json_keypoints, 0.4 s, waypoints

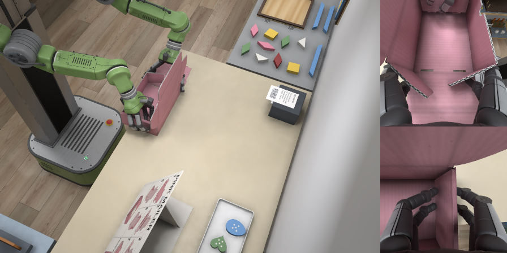R 556 -108 35, 41 -10 -91, 1 -99 11, 23, tips 18 -17 144, 18 22 145, -18 21 145, -18 -22 145. L 528 107 27, 0 -65 -76, -100 -1 1, 126, tips 19 85 142, 18 -90 139, -18 -65 143, -18 54 144. Base. Camera 971 -721 1179, -19 50 -85, 92 39 2
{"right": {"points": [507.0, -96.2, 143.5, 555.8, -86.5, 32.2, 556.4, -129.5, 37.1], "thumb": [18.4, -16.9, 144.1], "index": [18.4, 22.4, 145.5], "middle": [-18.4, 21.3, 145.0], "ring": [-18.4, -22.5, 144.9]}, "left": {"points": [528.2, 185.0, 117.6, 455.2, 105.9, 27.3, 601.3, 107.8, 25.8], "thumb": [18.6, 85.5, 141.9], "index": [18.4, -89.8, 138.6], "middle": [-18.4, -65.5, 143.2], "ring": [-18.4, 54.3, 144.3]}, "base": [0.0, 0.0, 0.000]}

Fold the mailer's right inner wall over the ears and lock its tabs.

{"right": {"points": [508.3, -82.4, 139.8, 557.3, -77.6, 26.9, 558.0, -131.6, 38.4], "thumb": [18.4, -25.5, 146.1], "index": [18.4, 26.2, 146.7], "middle": [-18.4, 27.2, 147.2], "ring": [-18.4, -26.6, 147.1]}, "left": {"points": [528.0, 181.8, 109.0, 454.8, 103.2, 18.4, 600.8, 106.1, 15.7], "thumb": [19.1, 73.8, 147.8], "index": [18.4, -84.1, 142.3], "middle": [-18.4, -65.7, 143.4], "ring": [-18.4, 55.3, 144.6]}, "base": [0.0, 0.1, 0.000]}
